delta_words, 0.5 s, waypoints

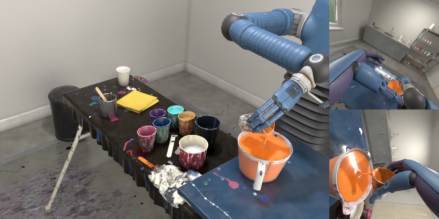R 297 540 801, -59 80 14, -49 -21 -84, 71, tips 16 -4 143, 23 83 143, 6 82 143, -10 78 137. L 596 296 760, -90 40 20, 20 -5 98, 116, tips 15 27 139, 23 -111 142, 6 -111 142, -11 -111 137. Camera 809, 2 53 85, 100 -3 0

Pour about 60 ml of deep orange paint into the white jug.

R right 0 close 15t500505501i499495500m500498500r500501500 L right 0 tipaway 0
